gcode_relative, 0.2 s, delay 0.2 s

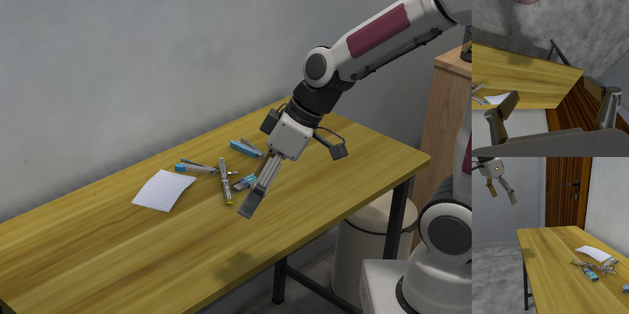R 359 -123 255, 43 2 -90, 21 97 12, 144. Camera 411 1055 1033, -2 -86 -51, -100 0 3

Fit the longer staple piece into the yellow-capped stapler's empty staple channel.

G91 G1 X2.7 Y-10.3 Z-2.0 A-3.6 B0.5 C2.8 S119.0
